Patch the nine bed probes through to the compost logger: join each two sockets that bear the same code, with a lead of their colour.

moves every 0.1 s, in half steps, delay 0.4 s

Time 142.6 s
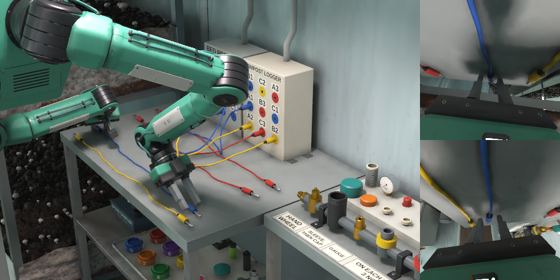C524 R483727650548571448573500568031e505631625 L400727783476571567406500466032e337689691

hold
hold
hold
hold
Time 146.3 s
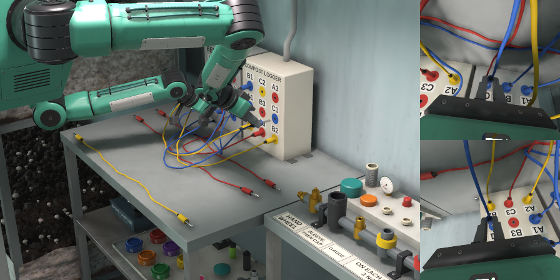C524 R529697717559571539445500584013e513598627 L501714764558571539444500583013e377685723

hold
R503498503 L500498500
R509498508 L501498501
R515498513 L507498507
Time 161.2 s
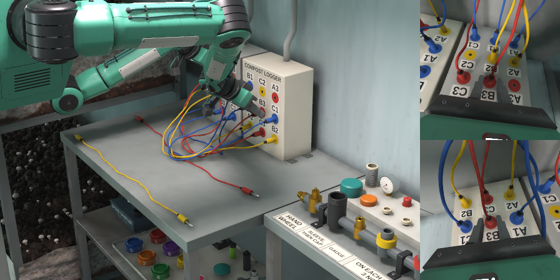C524 R530698737559570539446499584028e506601642 L501680782559571540444500583028e385678735

R474484442499532499500 L435514506500464500500
R481500440499534499500 L436524515501462499500
R488510438499536501500 L437530519500460500500
R489512437500536500500 L437532519500460500500
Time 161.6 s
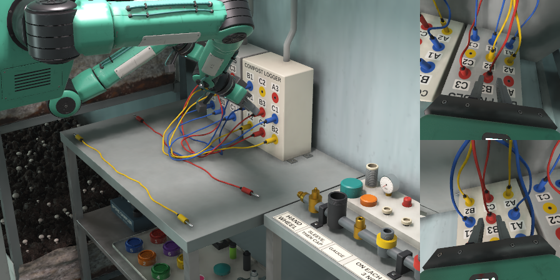C524 R525692732561571535451499587028e508596640 L493676780554571546436500576028e382681731

R489512434500534500500 L437530519500462500500
R489514434500534500500 L436532518500462500500
R489514434500536500500 L436532518500462500500
R489516434499536499503 L436534518501460501503
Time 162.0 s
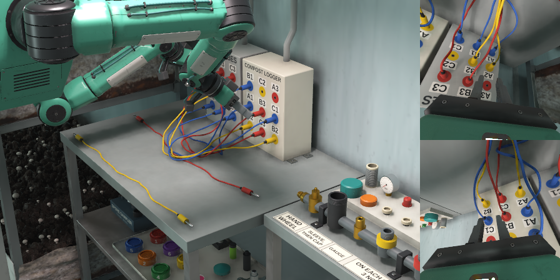C524 R521692720568571519474499597028e508598639 L480682783540571559417500556028e377684724

R491516435499534499500 L436536518501460501500
R489516437500534500500 L436534518500462500500
R488518436500536500500 L434534516500462500500e492504488
R489516437499534501500 L436532515500462500500
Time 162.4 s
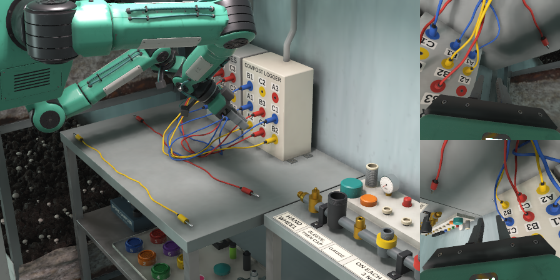C524 R519695706571571501499499600030e509602636 L466689788522571567405501531030e373687718

R489518437499534501500 L436534515500462500500
R489520437500534500500 L436534515500462500500
R490524440499534499500 L436534515500460500500
R490524445499532499500 L440532513500462500500
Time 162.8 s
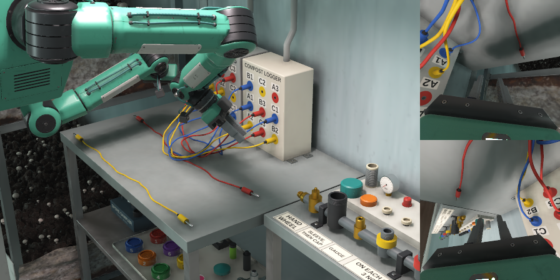C524 R517699693569571484524499597031e510607633 L453696791503571571400500503031e371688714

R493520456500528500500 L450526511500470500500
R495516466500520500500 L462518506501478501500
R498508482500510500500 L479508503500488500500
L492502500500496500500
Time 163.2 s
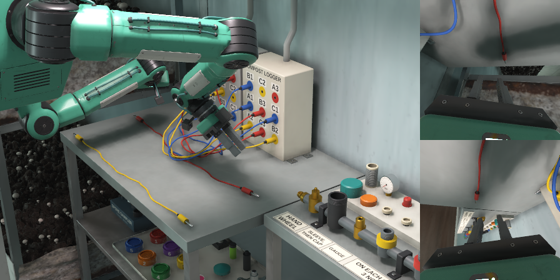C524 R515704680563571467546500589031e510612629 L440704795483571569403501475031e371688711

hold
hold
hold
hold
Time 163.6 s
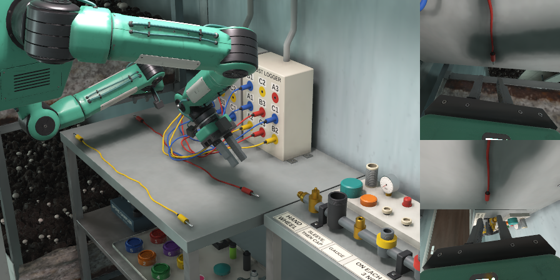C524 R515707675558571460557500582031e510614626 L434708796474571566407500463031e371688710

hold
R497500500
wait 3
R508520494 L496520507
R516544488 L494544516
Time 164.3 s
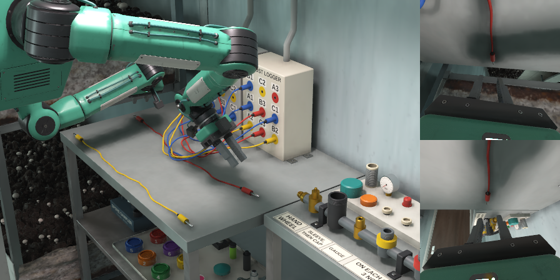C524 R515707675558571460557500582031e510615627 L434708797474571566407500463031e371688710

R519558485 L490558520
R518558489 L491558519e492500517
R511550491 L492550515
R505542494 L493540507500500500500
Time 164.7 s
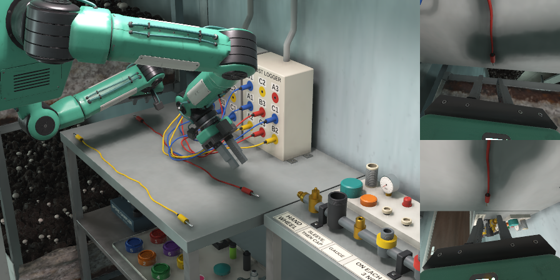C524 R516712674558571460557500582031e510617627 L433712798474571566407500463031e371688711

R503534497501500499500 L497534500
R498530496 L499530499
R499516499 L500516497
L499504499
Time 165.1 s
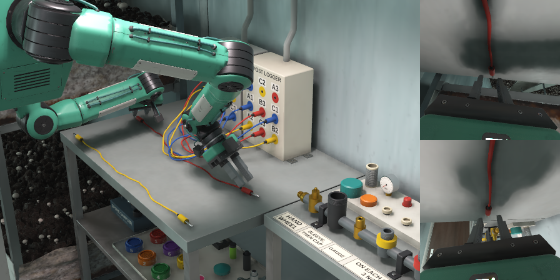C524 R519723672558571460557500582031e507623627 L432723802473570566407500462031e369688713

R499498499
R499498499500500500469 L499500499500500500469
R499498499
hold
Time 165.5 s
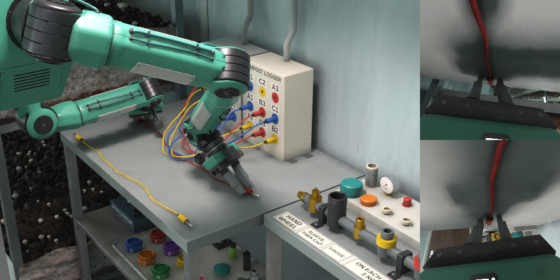C524 R520727672558571460557500582031e506626628 L432727802473570566407500462031e369688713

hold
hold
hold
R500480503500492500500 L501480499500510500500
